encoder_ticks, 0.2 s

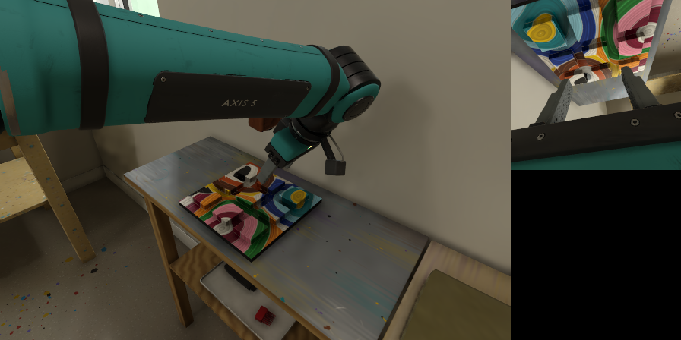R joints 17 5 98 30 83 -104, 691 -73 135, 7 49 -87, -99 15 0, 66. Camera 282 -316 448, 68 49 -55, 58 -81 0
2237,2101,3165,2388,2992,870,66

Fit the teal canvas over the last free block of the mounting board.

done
